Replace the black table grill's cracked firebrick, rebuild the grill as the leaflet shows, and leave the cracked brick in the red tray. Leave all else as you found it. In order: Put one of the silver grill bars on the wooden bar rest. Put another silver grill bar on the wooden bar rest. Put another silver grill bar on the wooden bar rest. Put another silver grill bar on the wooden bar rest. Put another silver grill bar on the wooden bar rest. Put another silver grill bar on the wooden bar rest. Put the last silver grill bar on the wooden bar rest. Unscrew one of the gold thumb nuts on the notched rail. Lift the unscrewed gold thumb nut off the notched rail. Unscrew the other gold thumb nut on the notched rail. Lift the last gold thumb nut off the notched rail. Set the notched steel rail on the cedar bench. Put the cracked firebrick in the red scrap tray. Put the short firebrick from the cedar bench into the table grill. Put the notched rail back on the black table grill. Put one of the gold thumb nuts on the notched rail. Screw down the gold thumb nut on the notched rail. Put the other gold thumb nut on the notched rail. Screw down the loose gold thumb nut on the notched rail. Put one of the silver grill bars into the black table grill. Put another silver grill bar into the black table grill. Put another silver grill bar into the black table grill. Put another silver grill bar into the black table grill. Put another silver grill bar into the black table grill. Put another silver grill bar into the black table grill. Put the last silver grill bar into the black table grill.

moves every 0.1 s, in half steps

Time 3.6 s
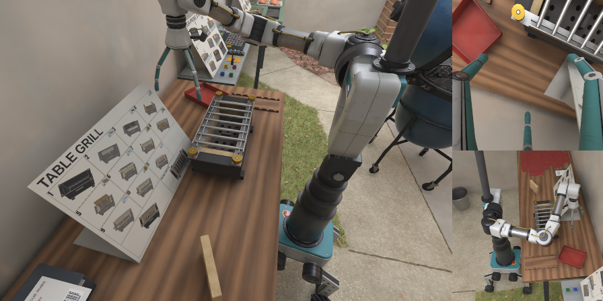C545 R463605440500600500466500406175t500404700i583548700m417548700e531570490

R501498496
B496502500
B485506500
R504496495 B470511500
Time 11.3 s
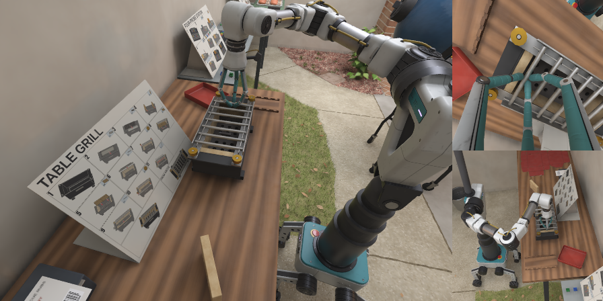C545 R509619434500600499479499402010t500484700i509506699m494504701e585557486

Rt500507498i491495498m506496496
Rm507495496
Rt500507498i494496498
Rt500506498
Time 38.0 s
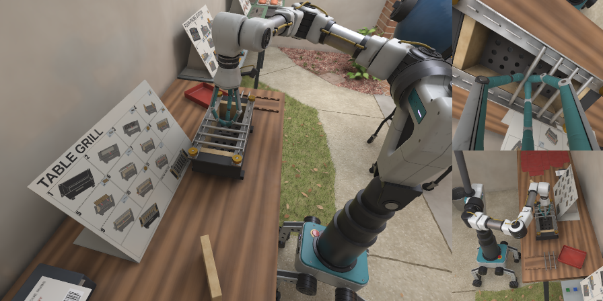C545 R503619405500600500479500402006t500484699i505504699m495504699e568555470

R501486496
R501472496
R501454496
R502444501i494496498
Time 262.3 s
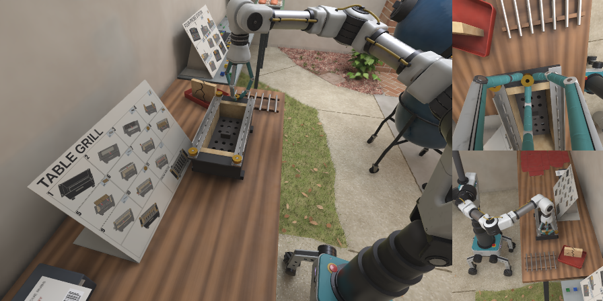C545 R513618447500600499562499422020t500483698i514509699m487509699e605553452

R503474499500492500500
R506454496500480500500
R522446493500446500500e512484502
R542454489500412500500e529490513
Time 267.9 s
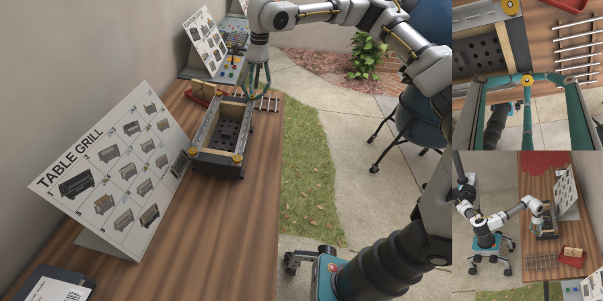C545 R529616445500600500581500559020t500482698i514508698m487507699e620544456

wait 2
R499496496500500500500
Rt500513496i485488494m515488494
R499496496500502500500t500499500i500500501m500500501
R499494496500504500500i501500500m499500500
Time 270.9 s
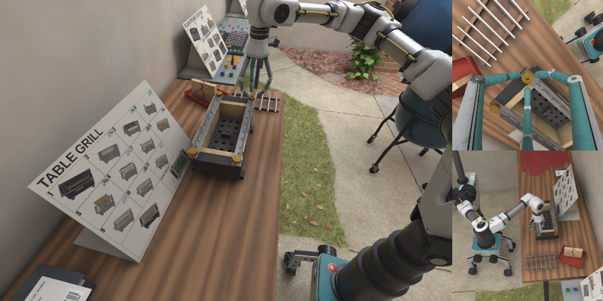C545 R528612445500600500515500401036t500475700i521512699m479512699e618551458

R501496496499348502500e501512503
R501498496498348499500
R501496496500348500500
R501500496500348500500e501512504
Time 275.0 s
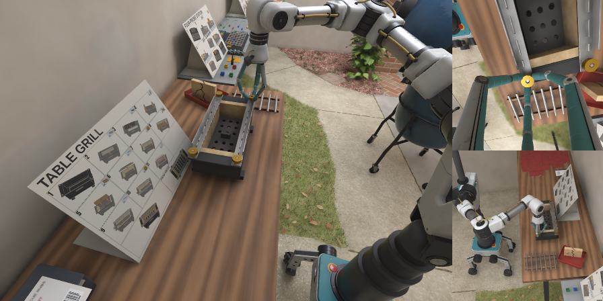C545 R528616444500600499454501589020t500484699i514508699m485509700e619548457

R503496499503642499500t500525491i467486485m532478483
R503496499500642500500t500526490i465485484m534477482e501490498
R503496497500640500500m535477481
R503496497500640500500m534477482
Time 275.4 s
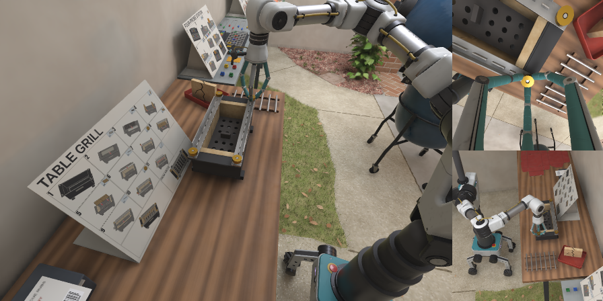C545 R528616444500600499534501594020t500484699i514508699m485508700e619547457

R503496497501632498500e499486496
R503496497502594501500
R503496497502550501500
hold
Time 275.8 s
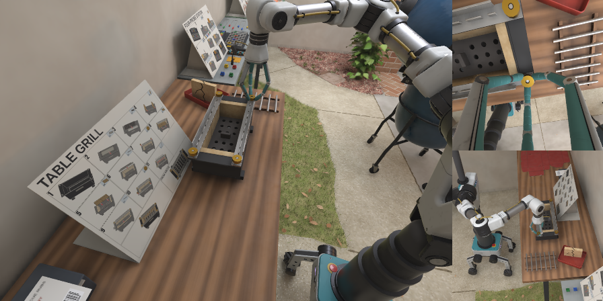C545 R528616445500600500581500558020t500484699i514508699m485508700e620545456

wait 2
R504496495500500500500
Rm535478481
R504496495500502500500t500513496i482492494m518488493
Rt500501500i499500500m500500501
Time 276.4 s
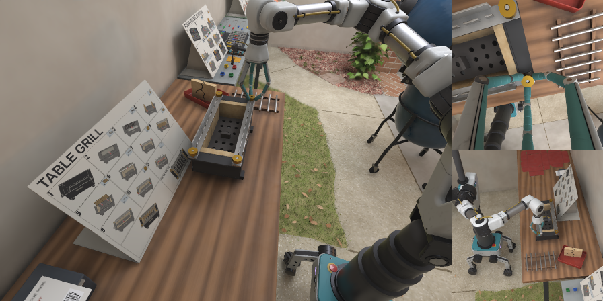C545 R528616445500600500583500556021t500484699i515508699m485509700e620544456

R503494497500504500500t500499500i501500500m499500500
R501492496t500499500i501501500m499501500
R501488496500498500500t500499499i500501499m498501499
R501480496500490500500t500498499i501502499m498501499
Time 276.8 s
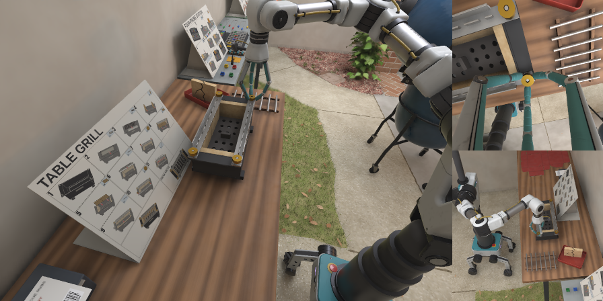C545 R528616445500600500584500555026t500481699i517509700m483510700e620544456

R501478496500464500500t500494500i505503500m495503500
R501478496500424500500
R501484496500388500500
R501490496500368500500e497514503
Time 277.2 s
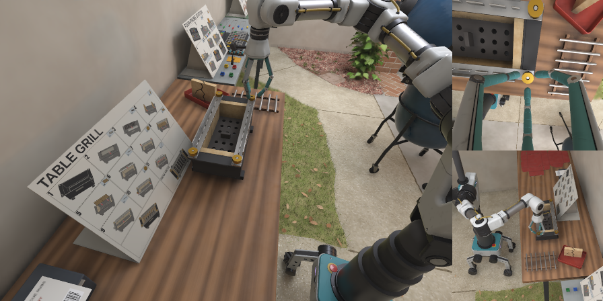C545 R528613444500600500559500581036t500475699i521512699m478512700e619545456

R501494498500362500500e501510503
R503496499500360500500
R501496498500358500500
R501498496500358500500e499516504
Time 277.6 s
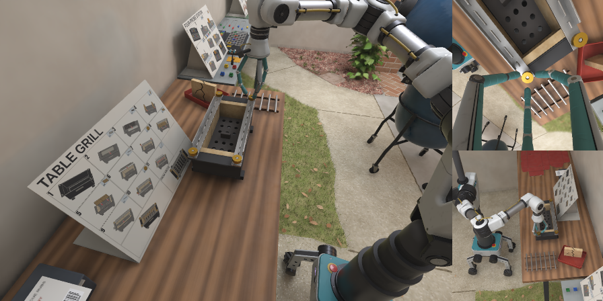C545 R528612445500600500471500596037t500475699i521512699m478513700e619546457

R501498496498358499500
R503498497498360499500e499510502
R503498499498360499500
R501498498499360502500
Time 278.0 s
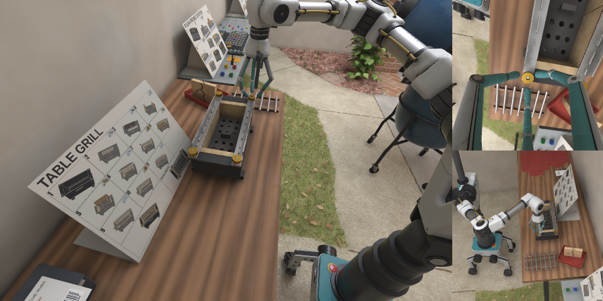C545 R528612445501600499410501544037t500475699i521512699m478513700e619548457

R501496496499358502500e497512503
R501496496499358502500
R501496496500358500500
R501500496500360500500e496508501
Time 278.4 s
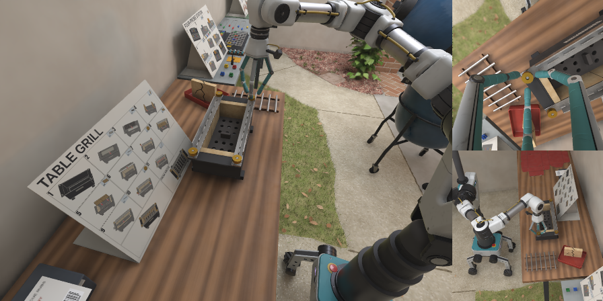C545 R528612444500600499404500473037t500475699i521512699m478513700e619550458

R501498498500360500500
R501496496500360500500
R503496497500358500500
R501498498500358500500e500508500
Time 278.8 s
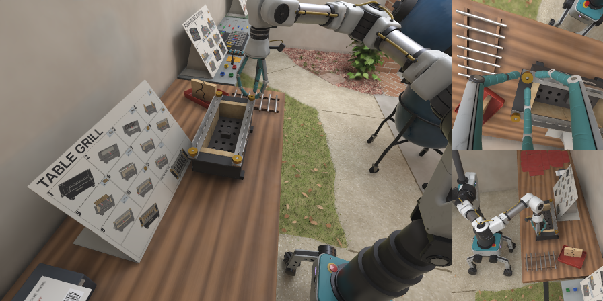C545 R528612444501600500464500407037t500475699i521512699m478513700e618552458

R501498498499358502500
R501496496499360502500
R501496496499360502500
R501496496500360500500e499510504
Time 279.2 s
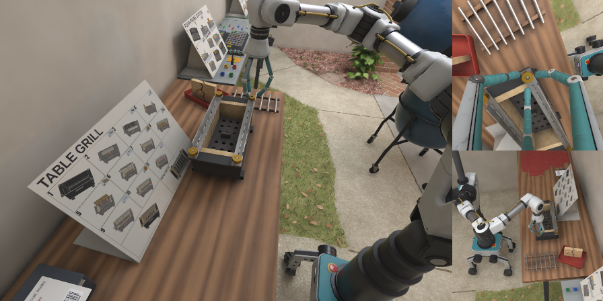C545 R528612444500600499544499410037t500475699i521512699m478513700e618553458

R501498496500358500500
R501496496500358500500e499506502
R501502496500358500500
R501508498500360500500
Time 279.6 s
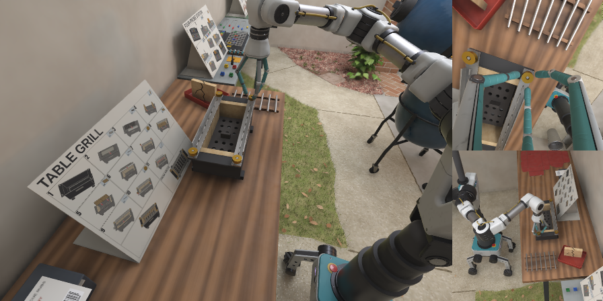C545 R528613444501600500596499472037t500475699i521512699m478513700e618555458

R501514498499380502500e501512503
R503518497499416502500
R503516497499454502500
R501512496500480500500
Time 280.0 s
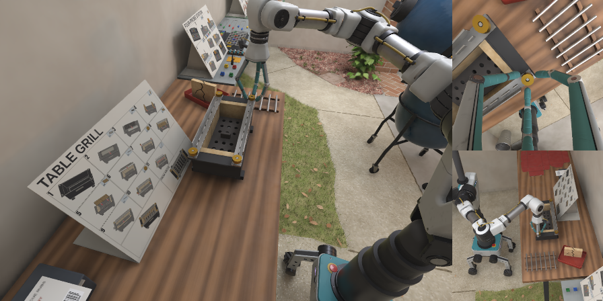C545 R528615444500600499598500518037t500475699i521512699m478513700e618556458

hold
hold
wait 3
R503496497500502500500t500504500i496498500m505497499
R503496497500504500500
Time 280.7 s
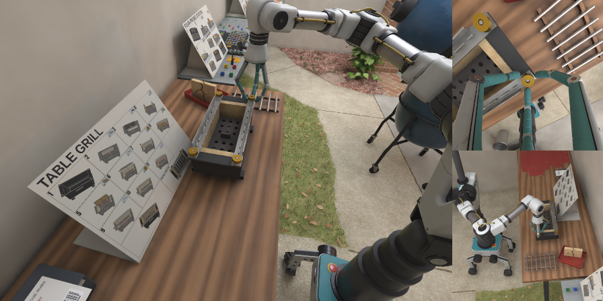C545 R528616444501600499598500520035t500476699i521512699m479512700e618557458

R501496498500506500500t500504500i496498500m505497500
R501496498500510500500t500504500i496498500m504498500
R501498498502518501500t500504500i496498500m504498500
R501498496502532501500t500504500i496497500m501500500
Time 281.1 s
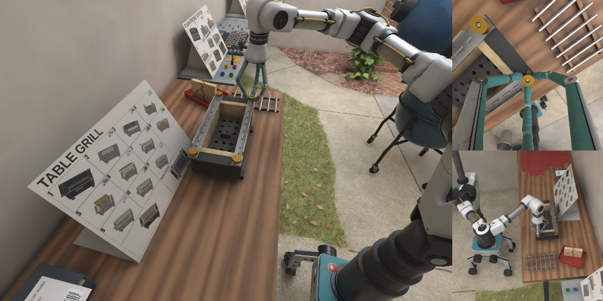C545 R528616444501600499599500515024t500481699i516509700m484510700e618557458

R501498496502566501500t500504498i493496497m507495497
R501498498500602500500t500515495i480489492m520487492e500498500
R503498499500626500500t500519493i475487489m525485489
R503496499500636500500t500518494m523486490e502494501
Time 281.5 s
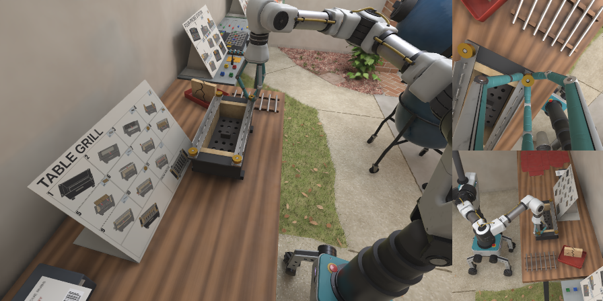C545 R528616444500600500597500475021t500483699i515508699m485508699e618556459

R503496499501640498500m523487490
R503496497501640498500e499490497
R501496496501640498500t500520493i473485488m527486488
R503496497502640501500t500522491i469483485m530484486
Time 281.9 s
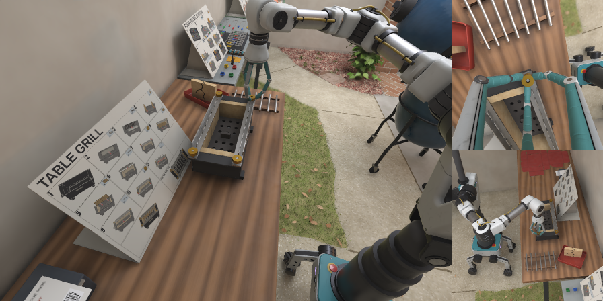C545 R528616444501600499539499408020t500483698i515508699m486508699e618555458

R503498497502640501500t500520493i473485488m527486488e500494500
R503496497502640501500t500522491i469483485m530484486
R501496496500640500500t500524491i466481483m533482484
R501496496500640500500e499494497
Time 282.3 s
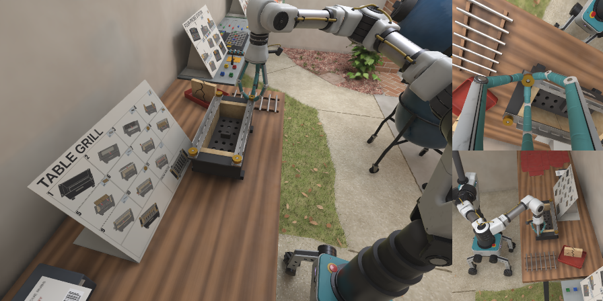C545 R528617445500600500460500409020t500484698i515509699m486508699e619554458

R502496494501640498500
R502496494501640498500t500521493i470483486m529485487
R502496494500640500500t500517494i474485488m525488489e498494499
R501496496500640500500t500520492i471484486m529486487
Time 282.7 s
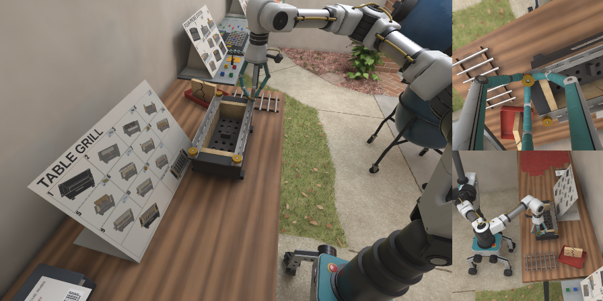C545 R528617445501600500406500467020t500484698i515508699m486508699e619553458

R501496496500640500500t500523491i467482484m532484485e501490498
R499496496500640500500t500524491i466481483m533483484
R499496496503640499500
R499496496503640499500e499492497
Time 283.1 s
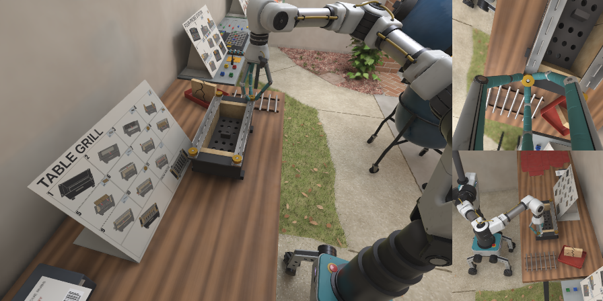C545 R528617445500600499407501537020t500484698i515508699m486508699e619551458

R499496496502640501500
R499496496500640500500e501490498
R499496497500640500500
R499496497500640500500
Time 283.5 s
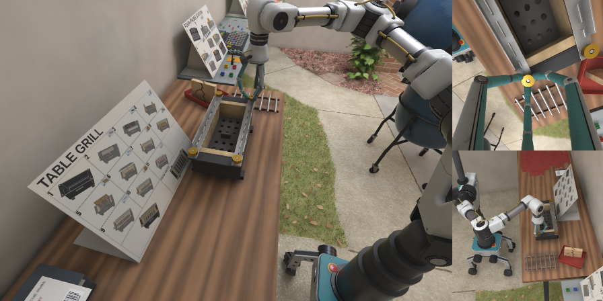C545 R528617444501600500464501593020t500484698i515509699m486508699e619549457

R501496498502640501500e503490499
R501496498502640501500
R501496498502640501500
R501496498500634500500e503492499
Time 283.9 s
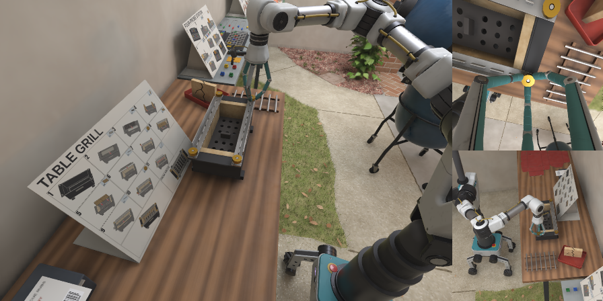C545 R528617444500600500553500585020t500484698i515509699m486508699e619548457

R501496498500596500500t500521492i468483485m530486486
Rt500519494i470484487m528487488
Rt500515495i475486489m524489490
hold
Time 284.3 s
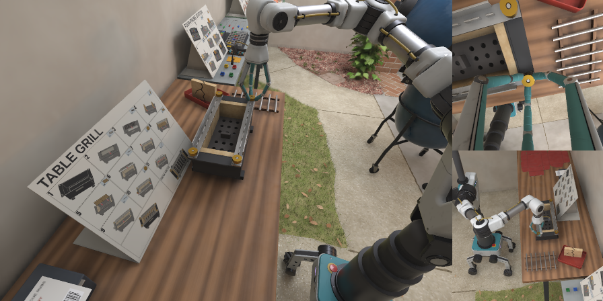C545 R528617444500600500583500556020t500484698i515509699m486509699e619546457

hold
Ri474487489
R503496499500502500500t500508498i487493496m512494496
R503496499500504500500t500501500i500500501m500500501
Rt500499500i501500500m499500500
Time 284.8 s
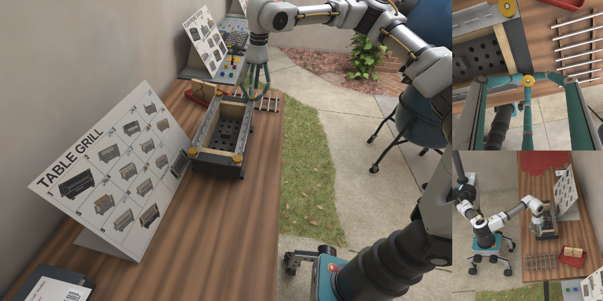C545 R528617444500600499583500555023t500482699i516509700m485509700e619546457

R501494498t500499499i501501499m499501499
R501488498500498500500t500499499i501501499m499501499
R501480498500492500500t500498500i502502500m498501500
R501476496500466500500t500495500i504503500m495503500
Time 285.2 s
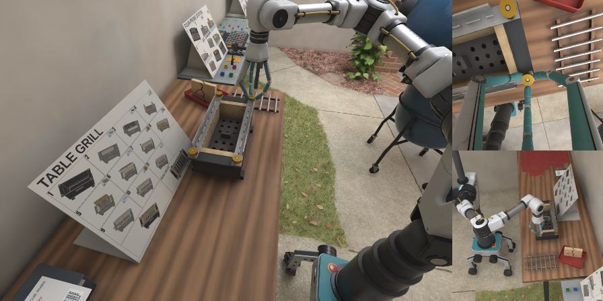C545 R528615445500600499583500556027t500480698i518510699m483510699e619546457

R501478496500424500500t500495501
R501484496500388500500t500497501e498502499
R501490496500368500500
R501494496500360500500
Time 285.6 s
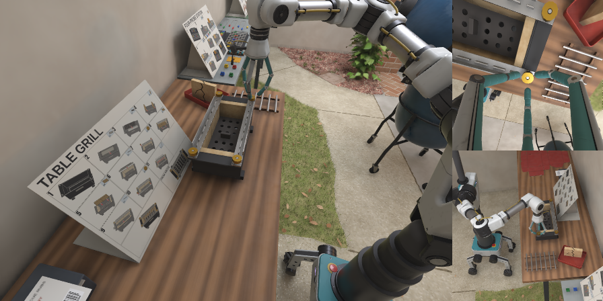C545 R528613444501600500542500591036t500475699i521512699m478513699e619546457

R501496496499358502500
R501498498499358502500e499514504
R503498499500360500500
R503496499500360500500
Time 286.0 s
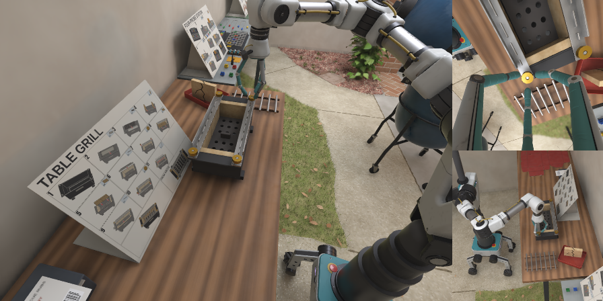C545 R528613444500600500461500592036t500475699i521512699m478513699e619548457

R501498496500358500500e499510502
R501498496498358499500
R501496496500358500500
R501498496500360500500
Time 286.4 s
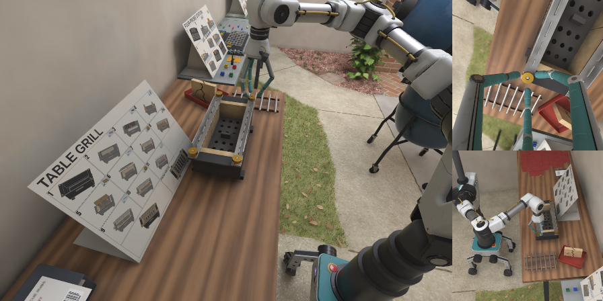C545 R528613444500600500403500524036t500475699i521512699m478513699e618550457

R501498498500360500500e497510501
R501498498500358500500
R501496496500358500500
R501496496500358500500e497510501
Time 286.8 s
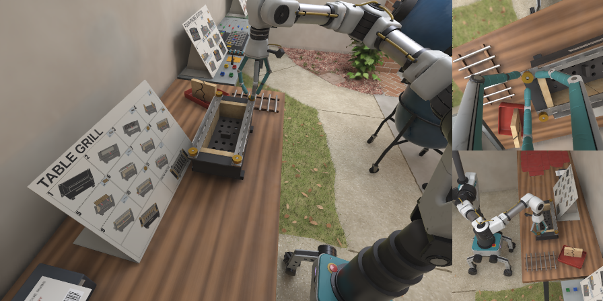C545 R528613444500600500412500453036t500475699i521512699m478513699e618552458

R501496496498360499500
R501496498498360499500
R501498496499358502500e499510502
R503498497499358502500
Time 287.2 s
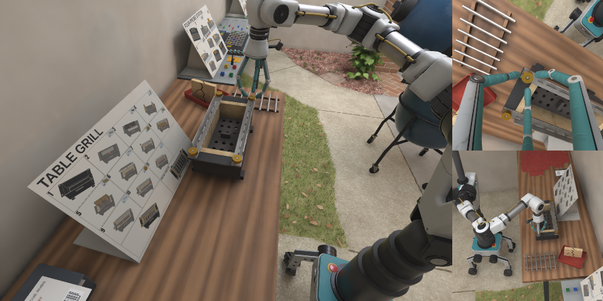C545 R528613444501600499474500403036t500475699i521512699m478513699e618553458

R503496497499358502500
R501496496500358500500e499506502
R501498498500358500500
R501498498500360500500
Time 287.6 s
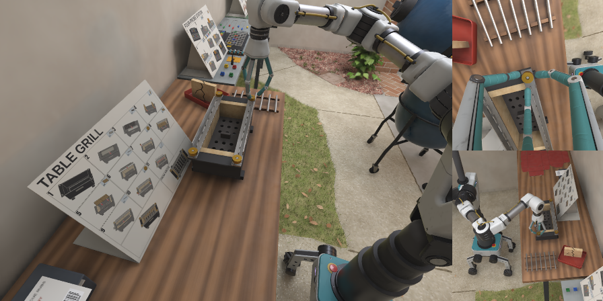C545 R528613444501600499563499422036t500475699i521512699m478513699e618554458

R501498496500360500500e497512501
R501502496499360502500
R501506496499358502500e499512502
R503514499499378502500
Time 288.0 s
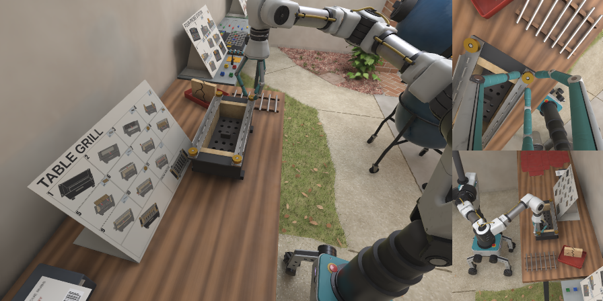C545 R528614444500600499600499493036t500475699i521512699m478513699e618556458

R503518499500416500500
R501518496500454500500
R501510496500480500500
hold
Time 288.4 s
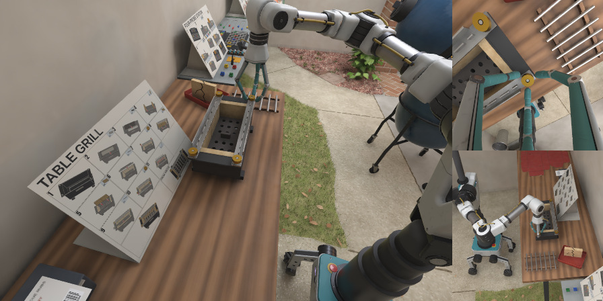C545 R528616444501600499598499521036t500475699i521512699m478513699e618558459

hold
hold
R501498496500502500500t500502500i499499500m501499500
R501498496500504500500t500504500i497498500m503498500
R501498498500508500500t500504500
